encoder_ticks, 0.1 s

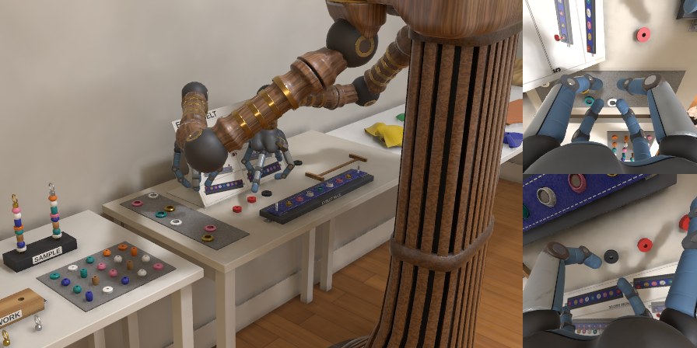R joints 36 47 -97 111 47 -99 55, 515 -10 63, 0 0 -100, 95 33 0, 46, tips 0 -33 163, 146 0 157, 0 33 163, -146 0 158. L joints 60 57 -95 110 57 -97 88, 600 253 112, 0 0 -100, -78 -62 0, 42, tips 0 31 178, 31 0 179, 0 -30 179, -30 0 179. Torso joints 480. Base. Camera -726 1727 942, 55 -75 -38, -81 -59 1
2455,2583,948,3307,2585,918,2671,46,0,-33,163,146,0,157,0,33,163,-146,0,158,2734,2695,966,3304,2696,948,3049,42,0,31,178,31,0,179,0,-30,179,-30,0,179,480,0,0,2048

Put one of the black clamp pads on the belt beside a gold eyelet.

2454,2581,942,3295,2580,929,2687,46,0,-33,163,145,0,158,0,33,162,-146,0,158,2734,2695,965,3303,2695,949,3049,42,0,31,178,31,0,178,0,-31,179,-31,0,178,481,0,0,2048
